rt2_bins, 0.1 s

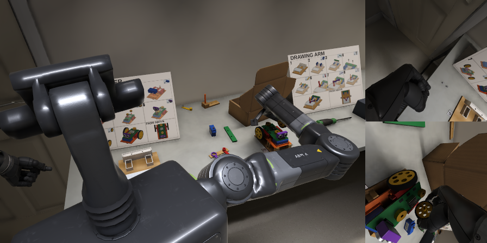R 280 -772 75, -42 -64 -64, 91 -25 -34, 33, tips 16 15 124, 15 81 125, 7 45 63, -10 43 56, -22 42 51. L 511 116 118, -3 -80 -60, -61 -47 64, 0, tips 21 -44 80, 17 -48 125, 6 -43 74, -10 -40 66, -22 -39 60. Base. Camera -194 13 667, 70 -42 -57, -54 -84 -4

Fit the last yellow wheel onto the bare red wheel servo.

0 127 128 124 130 127 134 207 128 128 128 128 128 128 128 128 128 128 128 128 128 128 128 128 128 128 128 128 128 255 128 128 128 128 128 128 128 128 128 128 128 128 128 128 128 128 128 128
